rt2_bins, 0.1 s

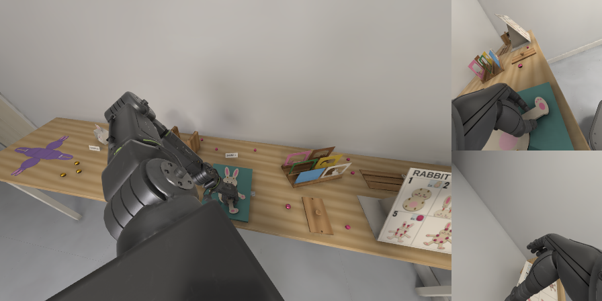R 541 -279 547, 75 63 -21, 65 -76 5, 81, tips 13 -10 103, 18 89 104, 3 90 105, -11 90 102, -24 88 86. L 280 303 29, -10 -22 -97, -91 41 0, 6, tips 13 -27 104, 13 -54 105, 6 -38 53, -8 -36 47, -18 -35 43. Base. Head 56 46. Camera 97 67 670, 39 58 -72, 83 -56 0

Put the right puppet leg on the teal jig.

0 128 128 128 128 128 128 0 128 128 128 128 128 128 128 128 128 128 128 128 128 128 128 128 128 128 128 128 128 255 128 128 128 128 128 128 128 128 128 128 128 128 128 128 128 128 128 128 128 128
